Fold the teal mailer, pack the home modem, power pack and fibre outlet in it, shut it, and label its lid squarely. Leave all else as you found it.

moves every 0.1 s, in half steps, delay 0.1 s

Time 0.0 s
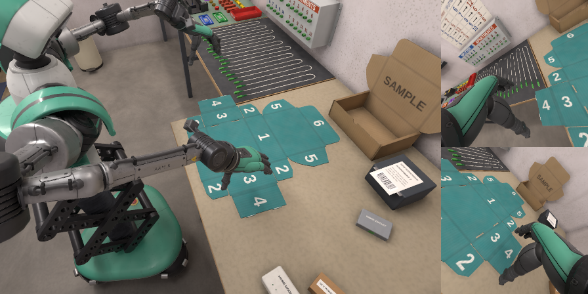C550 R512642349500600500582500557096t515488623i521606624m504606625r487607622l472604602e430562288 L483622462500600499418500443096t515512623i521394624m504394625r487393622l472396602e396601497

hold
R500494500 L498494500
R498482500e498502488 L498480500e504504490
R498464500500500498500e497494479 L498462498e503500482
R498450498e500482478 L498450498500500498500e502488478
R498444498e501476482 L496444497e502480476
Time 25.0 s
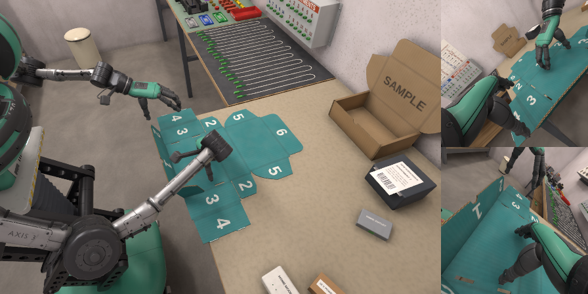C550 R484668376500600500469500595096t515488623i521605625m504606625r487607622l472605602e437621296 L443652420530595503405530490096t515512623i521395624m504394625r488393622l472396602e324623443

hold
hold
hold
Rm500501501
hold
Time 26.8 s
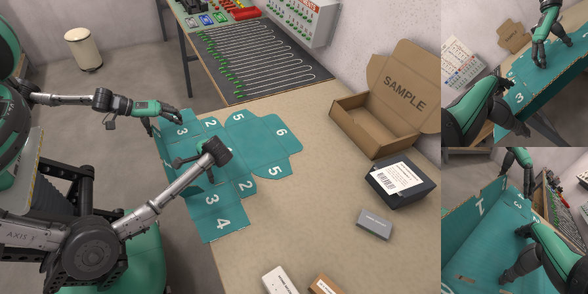C550 R485669376501600503468498595096t515487623i521605625m504606625r487607622l472605602e436621296 L449662414534594507408535480096t515513623i521395624m504394625r488393622l472396602e328634428

L573504536497490516500
Rm498503501 L581502523494488523500
L585502502492488527500
L579504476491488531500
Rm500503501 L568506454491488533500t500498501
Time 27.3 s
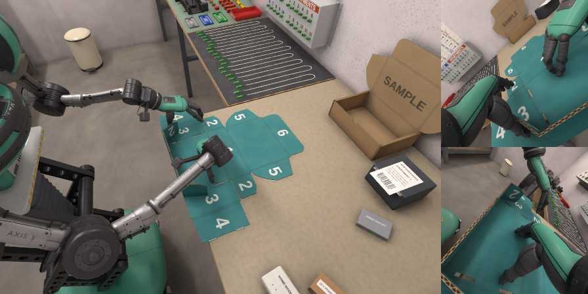C550 R485669377501600503468498595096t515488623i521605625m503606625r487607622l472605602e436621296 L468663417514599504406515470096t515513623i521395624m504394625r488393622l472396602e357638425

Rt500501500 L545508436489488531500e598494459
L520510428490488527500e573488475
R496516499494500501500 L494512434493490521500e543488497
R496516499 L480510448493492515500e521492507
L487506480497496508500t502501500e508494513
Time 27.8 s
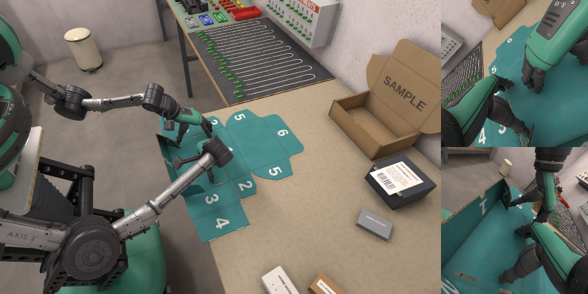C550 R485669376500600503468497595096t515488623i521605625m503607625r487607622l472605602e436621296 L471666400492600497408491461096t514511623i521395624m504394625r488393622l472396602e373636420

Rm501502501 L506500511500500500500
L519496535501504494500
Rm501502500 L520492550503506492500t501501500
Rm501502500 L509488556504508488500t501501500
Rt500501500 L495484556504510487500
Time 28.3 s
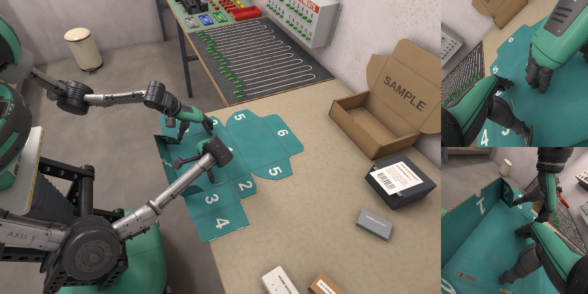C550 R485669376500600503468497595096t515488623i521605625m503607625r487607622l472605602e436621296 L473664408496600499407496464096t515512623i521395624m504394625r488393622l472396602e373634426

Rt500502500 L482482550504510490500t500501500
Rt500503500 L475478541503508494500
R500504500494502501500t501504501m502501501 L484472526501510496500
R504486501494504501500 L498462514501516496500
R510456502494508501500 L512454504500522498500
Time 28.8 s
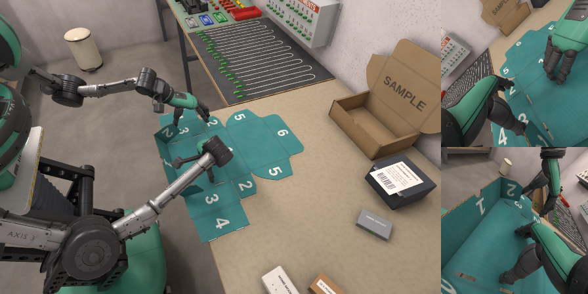C550 R485668376500600501469499595096t516491623i521605625m505608626r487607622l472605602e437621296 L469657417503600501403503474096t516513623i521395624m504394625r488393622l472396602e366633434

R516424501496510499500t500498500m500499500 L520450501500526500500
R516424499498510500500t499496500 L520456499500522500500
R512440498500508500500 L516468499500516500500
R506466499500506500500 L508484499500508500500
L504494501500504500500
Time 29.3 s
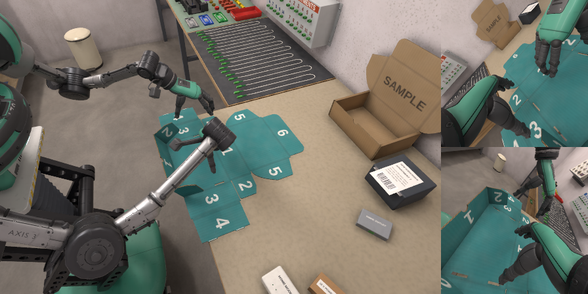C550 R488653376500600500477500597096t515488623i521605625m505607626r487607622l472605602e440617295 L474648417503600501401503490096t516513623i521395624m504394625r488393622l472396602e371629437

Rm499499499
hold
R500500500
hold
hold
R498498500
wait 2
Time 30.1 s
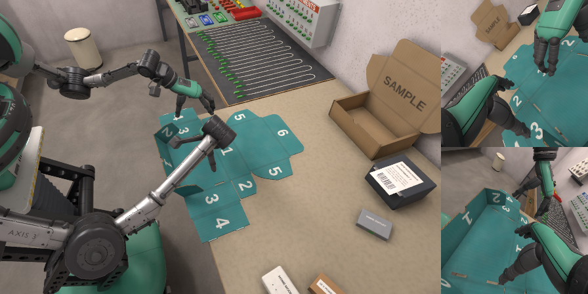C550 R488652376500600500477500597096t515488623i521605625m504606625r487607622l472605602e440617295 L474648417503600501400503491096t516513623i521395624m504394625r488393622l472396602e371629437

hold
Ll500501501
Li499500500m500511500r500504501
R498500500 Li497500500m500539491r500524499l501512505
Li495500499m501557468r501558480l504543503
Lm502547453r502559455l507562479
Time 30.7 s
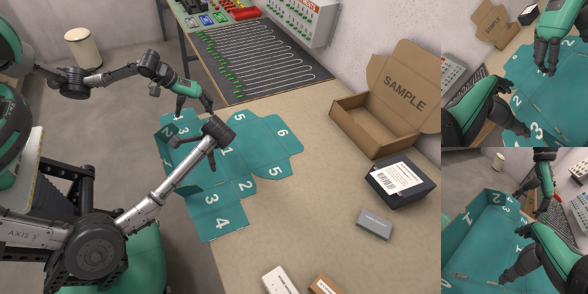C550 R488652376500600500477500597096t515488623i521605625m504606625r487607622l472605602e440618295 L474648417503600501400503491083t516513623i518395624m504434614r488424619l473414609e371629437

Li497499499m502522461r503536448l505548455
Lm501505481r501510465l502520458
Lm500501494l500501479
Lm500500498r500499497l500499493
Li500496499r500500499l500499497
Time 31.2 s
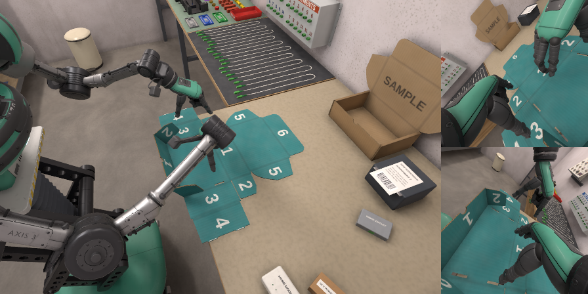C550 R488652376500600500477500597096t515488623i521605625m504606625r487607622l472605602e440618295 L474648417503600501400503491071t516513623i515398625m506456575r490460567l478461561e371629437

Ll501500498
Ri498501500m500488501r500495501l500499500 Ll501500499
Ri496501499m500461491r500473498l501485506
Ri495501499m501444468r501442479l505454502
Rm502454454r502442453l507438477
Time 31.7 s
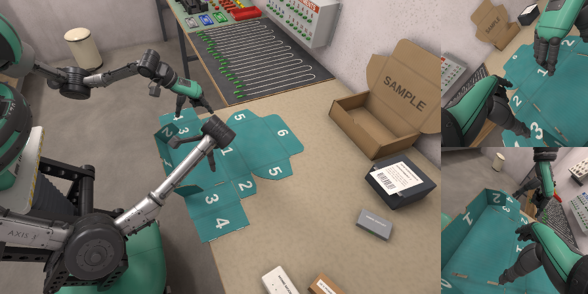C550 R488652376500600500477500597077t515488623i517606624m505555604r487560611l475571608e440618295 L474648417503600501400503491073t516513623i515395624m506456575r490460566l479461560e371629437

Ri498500500m502478461r502466449l505454454
Rm501495480r502491467l502482459
Rl501499481
Rm500500498r500501497l500501494
R505500497502502500500t500509501i499496501r500500498l500501497 L502500502500500498500t500491501i500504501
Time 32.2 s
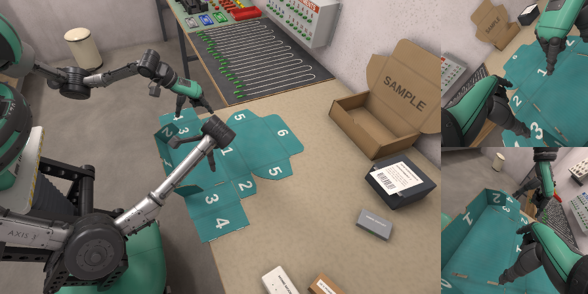C550 R488652376500600500477500597071t515488623i515605624m506544575r490540567l478539561e440618295 L474648417503600501400503491072t516512623i515395624m506456575r490460566l479461560e371629437

R514498490506508499500t500514501i499491501r500500499 L504500511499502494500t500485502i500509502
R521496481508514499500t500514500i500488501 L507500517500506490500t500485500i500513501
R526494478511518498500t500505500 L510500524500508486500t500497501i500507501
R531494473512520498500t500503499i500494500 L514500529499510484500t500486501i500517501m500500498r500499498l500500498
R538492468517526497500t500505500i500496501l501500499 L517500533497512479500t500498499i500502500m500500499r500499500l500500499
